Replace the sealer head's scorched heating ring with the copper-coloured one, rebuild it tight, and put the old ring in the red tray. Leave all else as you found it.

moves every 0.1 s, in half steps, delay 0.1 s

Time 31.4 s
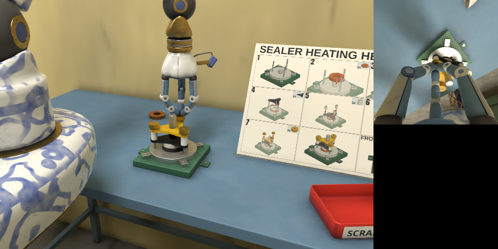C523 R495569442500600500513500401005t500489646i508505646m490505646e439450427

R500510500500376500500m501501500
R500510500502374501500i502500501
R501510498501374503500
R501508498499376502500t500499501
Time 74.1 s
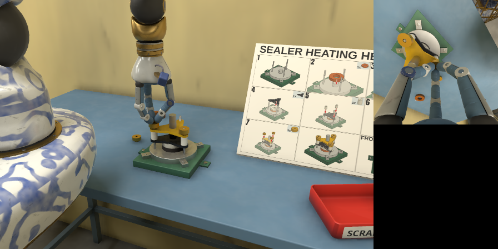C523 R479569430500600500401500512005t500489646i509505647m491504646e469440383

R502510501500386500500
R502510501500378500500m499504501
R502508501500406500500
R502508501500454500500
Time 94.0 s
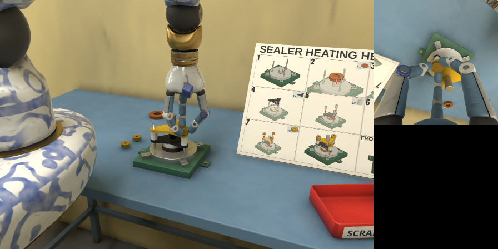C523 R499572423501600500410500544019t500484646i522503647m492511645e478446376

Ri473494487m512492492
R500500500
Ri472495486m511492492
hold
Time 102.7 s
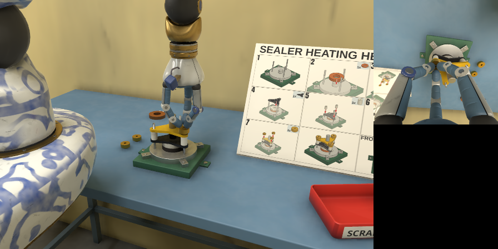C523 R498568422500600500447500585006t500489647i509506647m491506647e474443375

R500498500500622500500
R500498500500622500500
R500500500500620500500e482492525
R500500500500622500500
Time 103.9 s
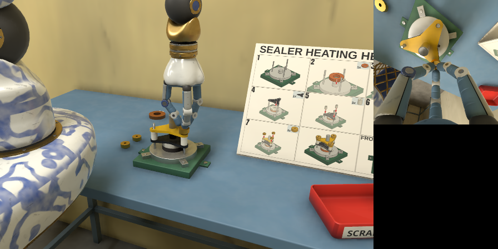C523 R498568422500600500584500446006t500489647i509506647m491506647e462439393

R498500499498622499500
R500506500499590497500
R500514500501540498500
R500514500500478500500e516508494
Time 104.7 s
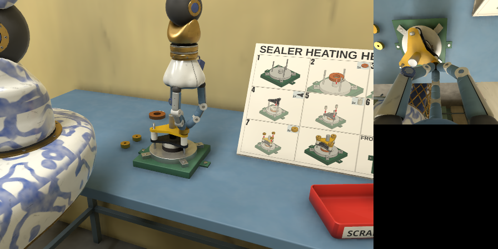C523 R498569422501600500575499433005t500490646i508506646m490505646e463439393

R498510499499374502500t500499501i502499501m500500501
R498510499501374503500
R499510497501376503500e531510470
R499510497499376502500e532512468
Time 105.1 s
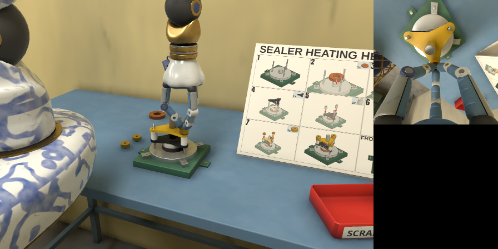C523 R498569422500600500598500517005t500490646i509506646m491505646e467440387

R498510499500376500500i502499501
R498510499499376502500t500498501
R500510500499374502500
R501510498499374502500
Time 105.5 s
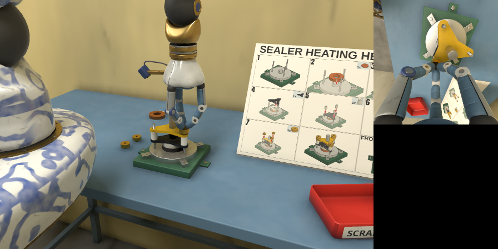C523 R498569422501600500549500587005t500490646i509506646m491505646e471441381

R501510498501374503500e534518465
R501510498499376502500i502499501e535522463
R501510498500376500500e534522465
R501510498500374500500m499501501e534524465
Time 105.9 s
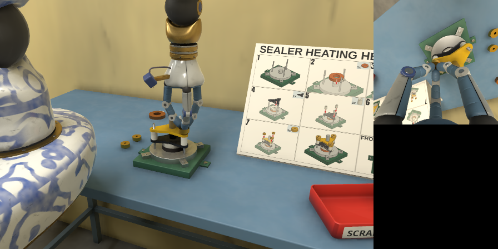C523 R498569422500600500462501592005t500490646i509506646m491505646e476444374

R501510498499374502500
R503510499499376502500m498501501
R503510499500376500500i503499501
R503510499502406501500t500497502
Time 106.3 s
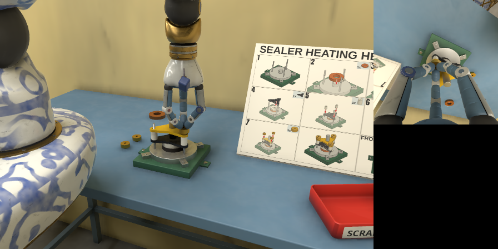C523 R498569422500600499404500527005t500490646i509506646m491505646e482449367

R502510501502456501500m498501502
R502510501500486500500
Ri503499502
hold
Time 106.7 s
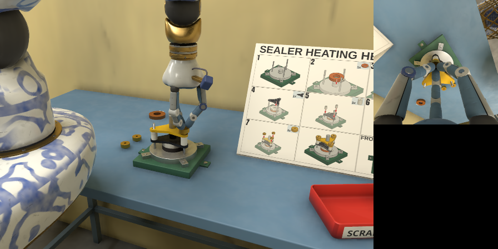C523 R498569422500600500400500497005t500490646i509505646m491505646e483450365

R503510499500496500500
R502510501500458500500m497502502e518520484
R504510502500410500500
R504510502502384501500
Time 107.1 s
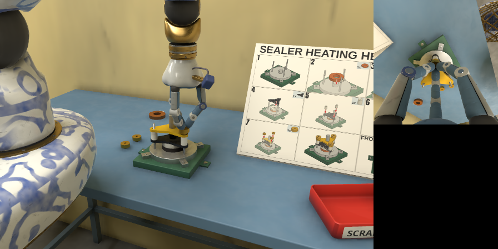C523 R498569422500600499403500477004t500490647i509505647m491505647e485453362

R504510502502380501500
R504510502500414500500t500496501m496502501
R504510502500464500500
hold
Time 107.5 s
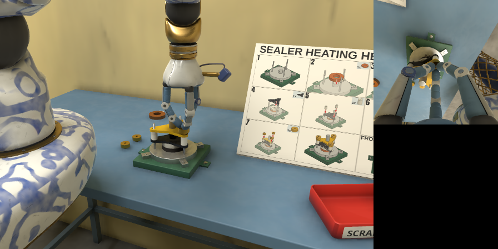C523 R498569422500600499439500421005t500490646i509505647m491505646e489457358

Rt500496502i504500501m497503502
hold
R503502503
R501494503500500500500
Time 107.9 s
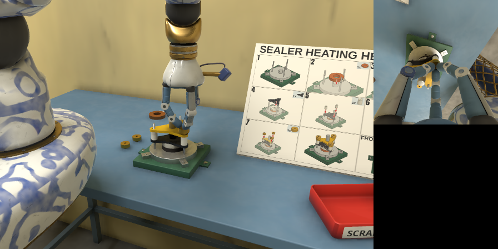C523 R498569422500600499440499420005t500490646i509506646m491506646e489457358

R502492501501538498500e490488502
R502494501501586498500t500501500i499500500m499500500
R500498500500614500500t500503499m501498499
R500498500500620500500i497500500m502498499
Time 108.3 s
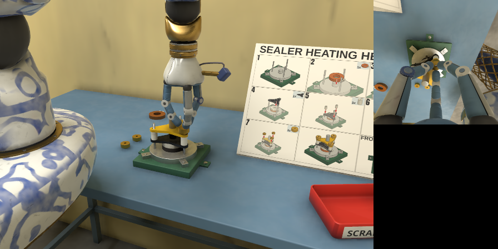C523 R498568422500600500419500442011t500486648i512505647m488508648e487455359

R501498498500620500500i498500499
R500498500500622500500
R500500500500622500500e475476535
R500500500498622499500
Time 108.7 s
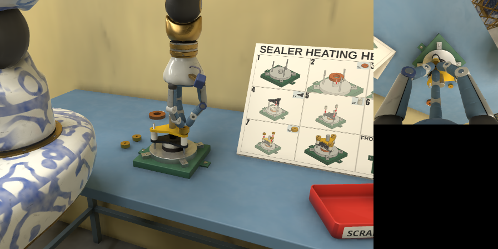C523 R498568422500600500407500538006t500489647i509505646m490506647e479446369

R500500500498620499500
R500500500500620500500
R500500500501622498500e478486529
R500500500500620500500
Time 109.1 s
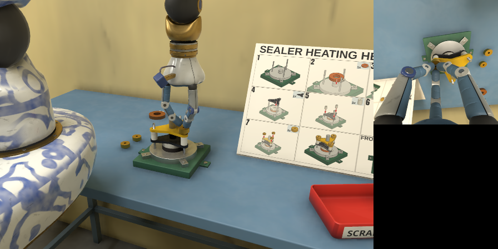C523 R498568422500600500472500596006t500489647i509505646m490506647e473442376

R500500500500620500500
R500500500498620499500
R500500500498622499500
R500498500500620500500
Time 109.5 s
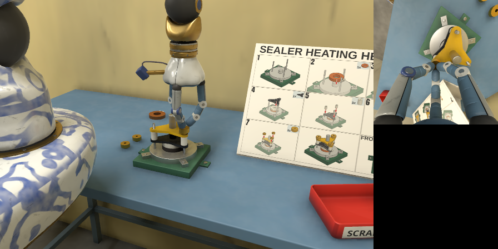C523 R498568422500600499557500582006t500489647i509505646m490506647e469440383

R500500500501622498500
R501500498501620498500e484496521
R500500500500620500500
R500500500500622500500
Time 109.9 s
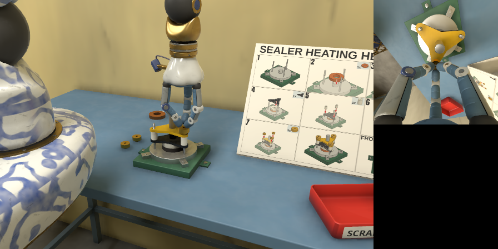C523 R498568422500600500600500506006t500489647i509505646m490506647e465439388

R500500500498620499500
R500500500498620499500
R500500500501622498500
R500500500501618498500e485500518
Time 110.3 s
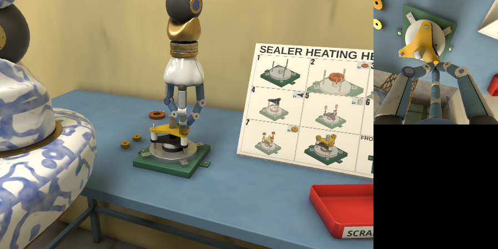C523 R498568422500600500567500426006t500489647i509505646m490506647e461438394

R498506499500582500500
R501514498498530499500
R500514500498466499500
R500512500500412500500
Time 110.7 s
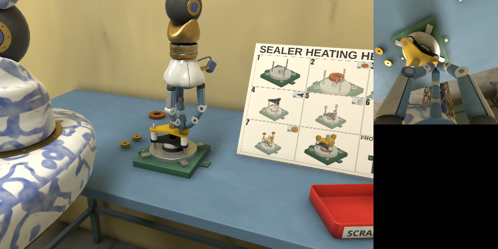C523 R498569422501600500529500404006t500489647i509505646m490506647e461439396

R500512500499382502500m501500500
R501512498499376502500
R501512498499376502500e529508471
R501512498500374500500
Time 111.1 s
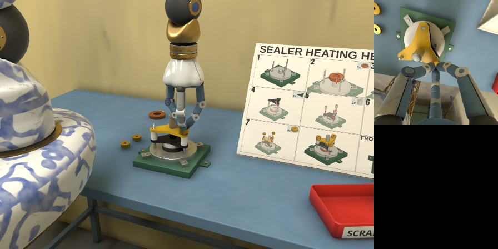C523 R498569422500600500589499455006t500489646i509505646m490506647e464439391

R501510498502374501500m501499500
R500510500501376503500
R502510501499374502500t500499500m501499500
R500510500500376500500
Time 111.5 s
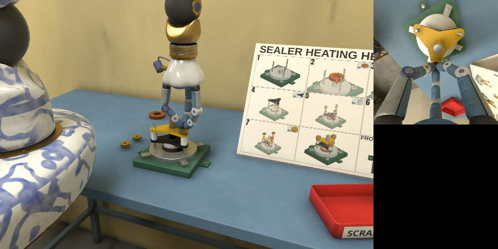C523 R498569422500600500591500542005t500490646i509505646m490506646e468440385

R500510500500374500500e532514468
R500510500499374502500i500501501
R500510500501376503500t500499501
R500510500501376503500
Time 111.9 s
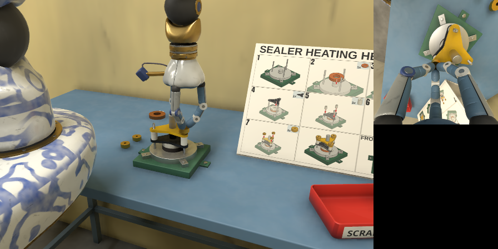C523 R498569422501600499534500594005t500489646i509505646m490505646e472442380

R500510500499376502500i501501501m501501501
R500510500500376500500e534524465
R500510500500374500500
R501510498499376502500m501502501
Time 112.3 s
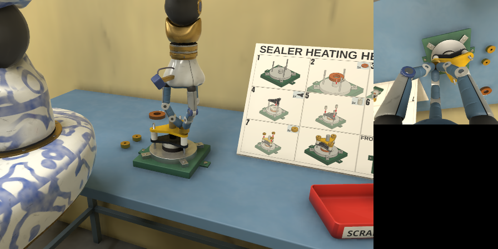C523 R498569422501600500438501579005t500490646i509505646m491504646e479446371

R500510500499376502500i502501501
R501510498500378500500t500498501e533534462
R501510498500416500500
R501510498500464500500m501503501
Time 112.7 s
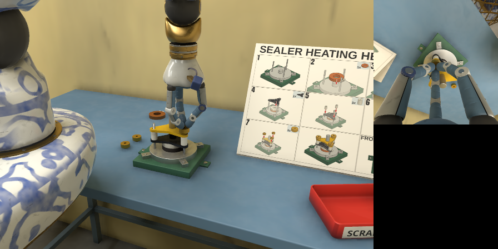C523 R498569422501600500400501505005t500490646i509505646m491504646e484451364

hold
Rm500503501
R503510499500494500500
R503510499499458502500i502501502
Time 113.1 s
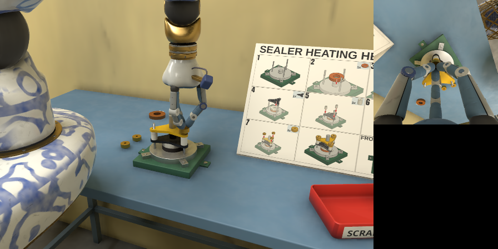C523 R498569422501600500400501497005t500490646i509505646m491504646e484452363

R503508499499412502500t500497502
R503508499500384500500m500504502
R501508498500380500500e529540469
R502510501500416500500
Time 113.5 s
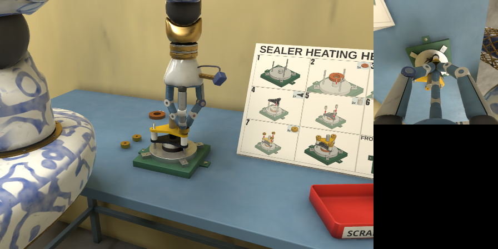C523 R498569422500600500421500438004t500490647i508506647m491505647e489457358

R503510499500462500500
Rt500496501m499504501
Ri503501501
Ri504501501
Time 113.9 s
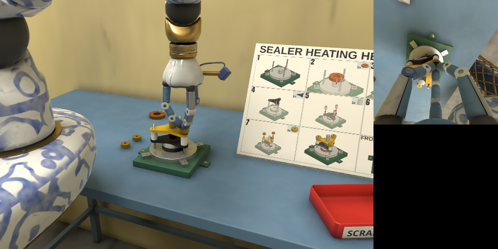C523 R498569422500600499440500420004t500490647i509506647m491505647e490459356

R502502501
R502492501500502500500t500496502i504500502
R502490501501540498500t500498501
R501494498501586498500t500502500i499500500m499500500
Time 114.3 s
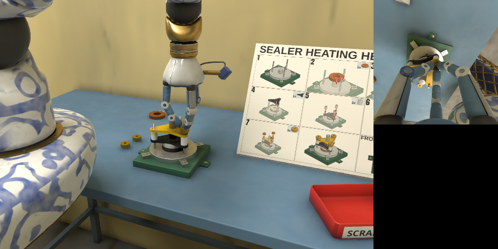C523 R498568422500600500431500428011t500486648i512506648m491508648e488457357

R500498500500612500500t500503499m500498499
R502500501500620500500i497499499m500497499e475470530
R502500501500622500500i498499499
R500498500500622500500
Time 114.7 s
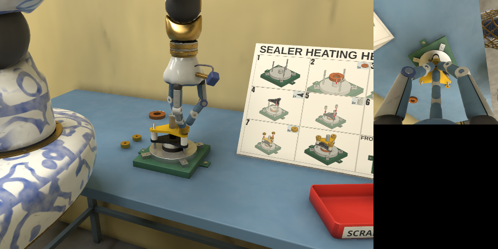C523 R498568422500600500400500504007t500489647i510506647m490506647e483450364

R500498500500622500500
R500500500500622500500e474476537
R500500500498622499500
R500500500498622499500
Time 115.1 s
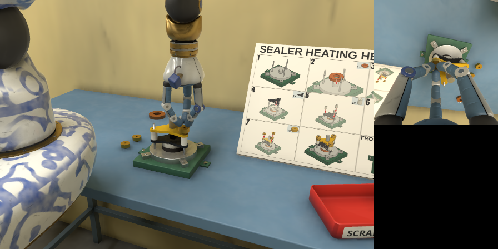C523 R498567422500600500441500581006t500489647i509505647m490506647e476444372

R500500500500622500500e477484531
R500500500500620500500
R501500498500620500500
R500500500498620499500
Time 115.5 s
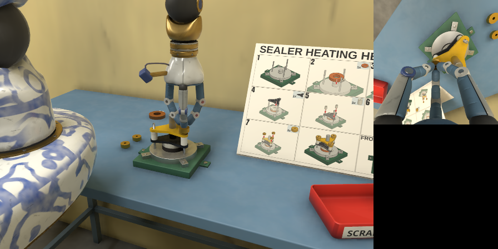C523 R498567422500600500527500596006t500489647i509505647m490506647e471441379

R498500499500622500500e481490527
R500500500501620498500
R500500500500620500500
R500498500500620500500
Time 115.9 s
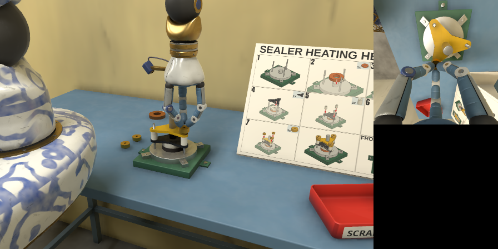C523 R498567422500600500592500538006t500489647i509505647m490506647e467439385

R500498500498620499500e483496523
R498500499498622499500
R500500500500620500500
R500500500501620498500
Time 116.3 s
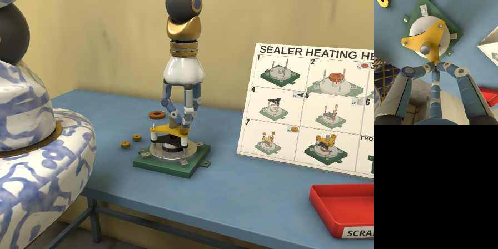C523 R498567422500600500588500452006t500489647i509505647m490506647e463438390

R500500500499622497500
R500500500498618499500
R500508500500580500500
R501516498500530500500
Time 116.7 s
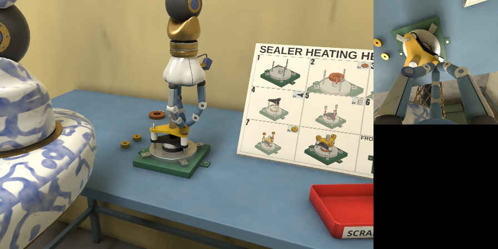C523 R498568422500600500528500404006t500489647i509505647m490506647e460439395

R500514500500466500500e516506494
R500510500500412500500e522506481
R498510499500384500500e524506476
R498510499499374502500i501500500
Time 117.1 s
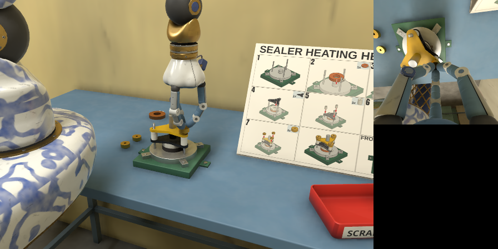C523 R498568422501600500569500428006t500489646i509506646m490506646e463439392

R498510499499374502500m501500500
R501510498499374502500
R501510498500374500500
R501510498500376500500
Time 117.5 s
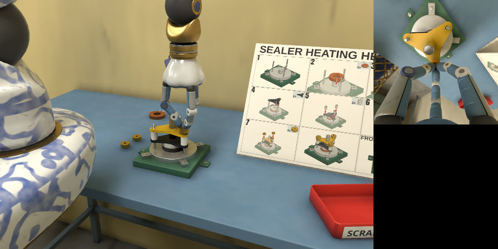C523 R498568422500600500600500499006t500489646i509506646m490506646e466439388

R500510500499374502500i501500501e530514468
R500510500499376502500e533516467
R501510498501376503500t500499501
R501510498502376501500m501499501
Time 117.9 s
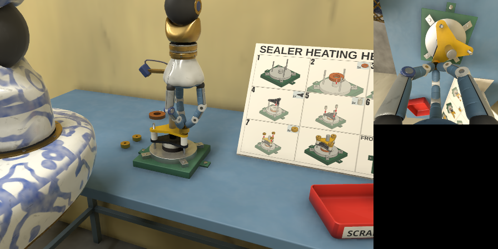C523 R498568422500600500554500584006t500490646i509506646m490506646e471441380

R502510501502374501500
R502510501500374500500
R502510501499374502500e535524466
R500510500499374502500e537528462
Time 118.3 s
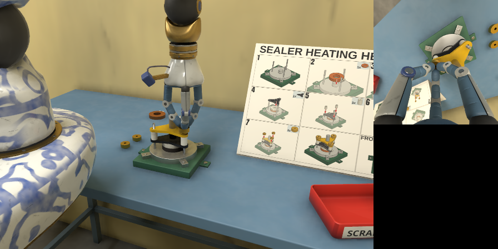C523 R498568422500600500467501594005t500489647i509505647m491505647e476444374

R500510500500376500500e536528464
R500510500500376500500e535530463
R502510501500376500500m499501500
R502510501499378502500t500498500
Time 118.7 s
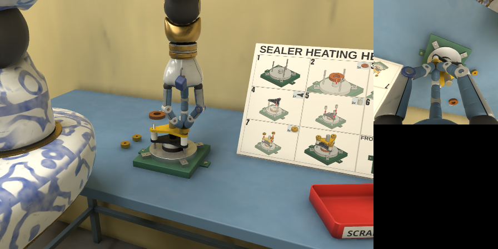C523 R498568422501600500406501534005t500490647i509505647m491505647e482449366

R502510501500416500500
R502510501502464501500t500498501
Rm499502501
hold
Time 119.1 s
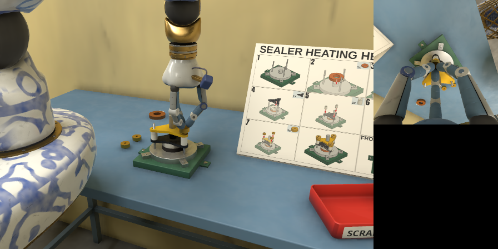C523 R498569422500600500400500497005t500489646i509506646m491504646e485452363

R502510501500494500500i502500501
R502510501500458500500i503500502
R502510501500410500500e525532474
R502510501500384500500m499502502e531542466
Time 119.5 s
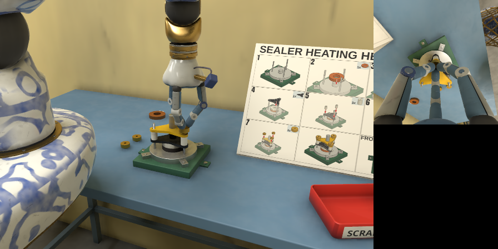C523 R498569422500600500405500467005t500490646i509506646m491505646e487455360

R502510501500380500500e530542468
R502510501500414500500t500497502m499503502
R502510501502462501500
hold
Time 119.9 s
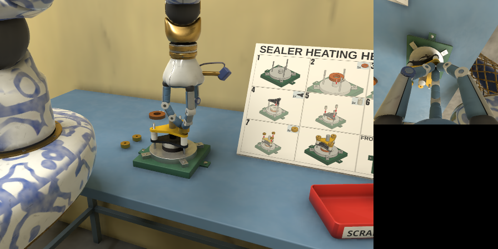C523 R498569422500600500440500420005t500490646i509506647m491505646e490460355

R502510501500498500500i504499502
hold
hold
R502500501m498504502
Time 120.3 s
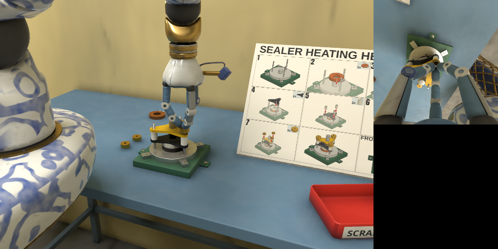C523 R498568422500600500440500420004t500490647i509506647m491505647e490460356

R502488501500502500500t500496502
R502472501500534500500t500497501m498503501
R500462500500574500500t500501499i499501499m500499499
R500472500501598498500i498501498m501498498
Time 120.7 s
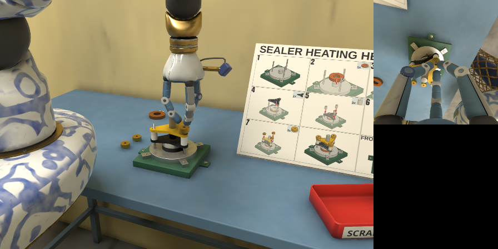C523 R498564422500600500421500439010t500487648i512505648m490508648e486455356

R502488501500606500500t500502499i497501499m501497499
R500498500500606500500i499500499e476472529
R500500500500606500500t500499500i501501500m499500500
R500500500500606500500t500493500i506504500m494504500
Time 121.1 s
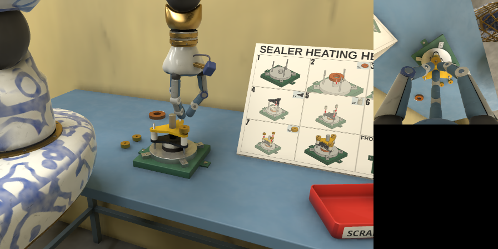C523 R498562422500600500401500512007t500488647i510506647m490506647e479448362

R500500500500606500500t500490500i509505500m491505500
R500500500500606500500m492505500
R500500500500606500500e478482529
R500506500500606500500
